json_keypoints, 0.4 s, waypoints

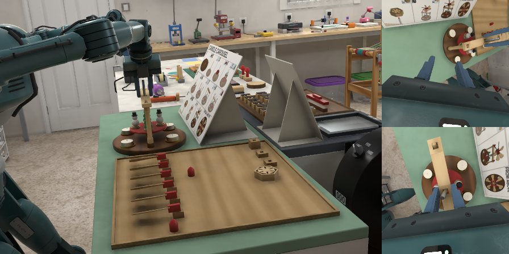R 452 158 170, 0 34 -94, 100 -1 0, 27. L 434 381 213, 25 -51 -82, -44 -82 37, 48. Base. Camera 429 -1167 450, 12 95 -29, 99 -14 -8
{"right": {"points": [452.5, 117.5, 282.7, 429.0, 158.2, 169.9, 475.7, 157.8, 169.7]}, "left": {"points": [404.3, 442.5, 311.6, 418.7, 353.5, 225.3, 448.9, 409.3, 199.9]}, "base": [0.0, 0.0, 0.000]}

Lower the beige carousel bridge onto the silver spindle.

{"right": {"points": [452.4, 117.3, 280.7, 422.0, 158.2, 167.9, 482.7, 157.7, 167.7]}, "left": {"points": [404.4, 442.5, 311.2, 418.8, 353.5, 224.9, 449.0, 409.2, 199.5]}, "base": [0.0, 0.1, 0.000]}
